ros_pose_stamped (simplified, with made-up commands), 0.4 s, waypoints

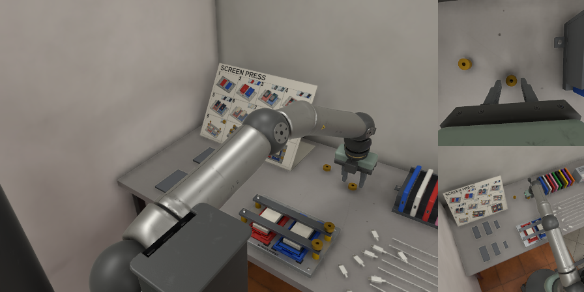R -84 -745 38, 0 -21 -98, -100 -1 0, 42. Camera -318 177 757, 54 -64 -55, -79 -62 -5
pose: {position: {x: -0.0840, y: -0.7447, z: 0.0382}, orientation: {x: 0.706, y: -0.701, z: 0.075, w: 0.075}}
gripper: {position: 0.0419}

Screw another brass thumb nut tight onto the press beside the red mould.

pose: {position: {x: -0.0844, y: -0.7466, z: 0.0183}, orientation: {x: 0.705, y: -0.701, z: 0.075, w: 0.075}}
